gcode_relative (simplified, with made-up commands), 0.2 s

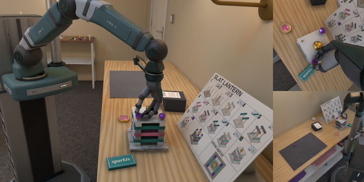R 585 211 160, -18 -58 -80, 23 76 -60, 21, tips 15 29 124, 21 65 125, 4 65 125. Base. Camera 1082 -292 545, -67 63 -39, 67 74 5

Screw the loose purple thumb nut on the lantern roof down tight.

G91 G1 X-0.5 Y0.5 Z0.4 A0.1 B0.0 C4.2 S21.2
